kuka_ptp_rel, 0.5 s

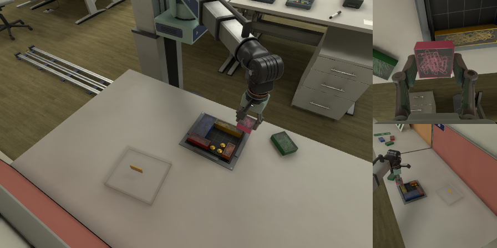R joints 42 90 127 127 0 -90 53, 583 -473 80, 0 0 -100, -100 9 0, 54. Torso joints 650. Camera 643 -978 648, -34 53 -78, 86 52 -2

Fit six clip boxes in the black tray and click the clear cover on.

PTP_REL {A1 3.05, A2 -0.98, A3 5.9, A4 6.0, A5 0.20, A6 0.89, A7 -5.30}
GRIP(48.2)
